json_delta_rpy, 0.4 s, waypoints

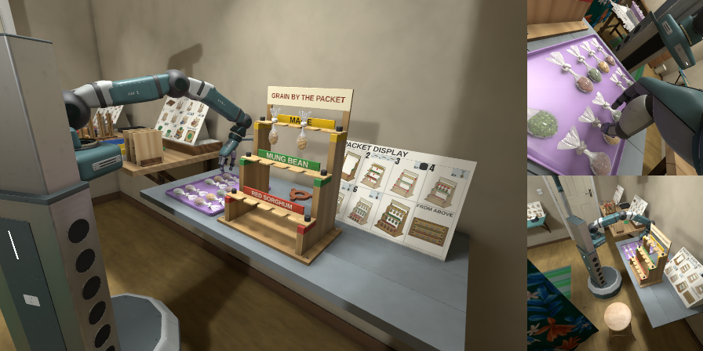R 498 -332 81, 9 7 -99, -88 47 -5, 20, tips 15 23 124, 16 71 125, 6 43 74. Base. Camera -580 -690 446, 93 16 -33, 18 -98 4

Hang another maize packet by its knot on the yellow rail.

{"arm": {"position": {"x": 2.7, "y": 0.6, "z": -25.1}, "rotation": {"roll": 0.1, "pitch": 0.1, "yaw": 0.2}, "grip": 0.17, "thumb": {"thumb_x": 0.1, "thumb_y": 3.9, "thumb_z": -0.1}, "index": {"index_x": 0.1, "index_y": -3.9, "index_z": -0.1}, "middle": {"middle_x": -0.4, "middle_y": 0.3, "middle_z": 0.1}}, "base": {"forward": 1.2, "left": 0.0, "turn_left": 0.0}}
